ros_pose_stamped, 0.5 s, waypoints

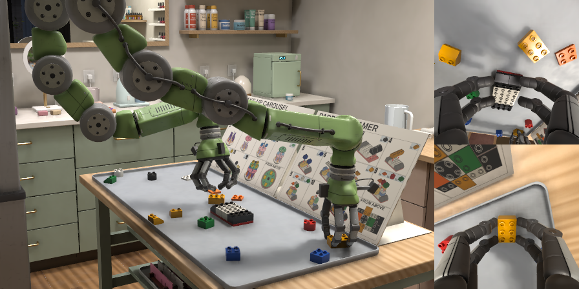R 616 -336 846, 0 1 -100, -34 -94 -1, 29, tips 18 -21 146, 18 24 147, -18 22 147, -18 -22 146. L 484 24 882, 0 -27 -96, 98 17 -5, 37, tips 19 27 131, 18 -27 131, -18 -27 130, -18 27 131. Base. Camera -249 -1289 1348, 48 85 -21, 87 -49 0
right_pose: {position: {x: 0.6156, y: -0.3365, z: 0.8462}, orientation: {x: -0.985, y: 0.172, z: 0.002, w: 0.004}}
right_gripper: {position: 0.0288}
right_thumb: {thumb_x: 0.0184, thumb_y: -0.0210, thumb_z: 0.1464}
right_index: {index_x: 0.0184, index_y: 0.0237, index_z: 0.1466}
right_middle: {middle_x: -0.0184, middle_y: 0.0223, middle_z: 0.1466}
right_ring: {ring_x: -0.0184, ring_y: -0.0222, ring_z: 0.1463}
left_pose: {position: {x: 0.4837, y: 0.0241, z: 0.8823}, orientation: {x: 0.637, y: 0.759, z: -0.103, w: 0.086}}
left_gripper: {position: 0.0374}
left_thumb: {thumb_x: 0.0186, thumb_y: 0.0267, thumb_z: 0.1313}
left_index: {index_x: 0.0184, index_y: -0.0266, index_z: 0.1308}
left_middle: {middle_x: -0.0184, middle_y: -0.0266, middle_z: 0.1305}
left_ring: {ring_x: -0.0184, ring_y: 0.0269, ring_z: 0.1307}
base: {forward: 0.0000, left: 0.0000, turn_left: 0.000}

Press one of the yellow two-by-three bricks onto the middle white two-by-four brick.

right_pose: {position: {x: 0.6145, y: -0.3322, z: 0.8557}, orientation: {x: -0.986, y: 0.168, z: -0.002, w: 0.000}}
right_gripper: {position: 0.0094}
right_thumb: {thumb_x: 0.0184, thumb_y: 0.0153, thumb_z: 0.1253}
right_index: {index_x: 0.0184, index_y: -0.0252, index_z: 0.1158}
right_middle: {middle_x: -0.0184, middle_y: -0.0256, middle_z: 0.1151}
right_ring: {ring_x: -0.0184, ring_y: 0.0250, ring_z: 0.1159}
left_pose: {position: {x: 0.5185, y: 0.1460, z: 0.8826}, orientation: {x: 0.389, y: 0.917, z: -0.077, w: 0.033}}
left_gripper: {position: 0.0346}
left_thumb: {thumb_x: 0.0186, thumb_y: 0.0258, thumb_z: 0.1303}
left_index: {index_x: 0.0184, index_y: -0.0254, index_z: 0.1305}
left_middle: {middle_x: -0.0184, middle_y: -0.0255, middle_z: 0.1304}
left_ring: {ring_x: -0.0184, ring_y: 0.0258, ring_z: 0.1307}
base: {forward: 0.0000, left: -0.0001, turn_left: 0.000}
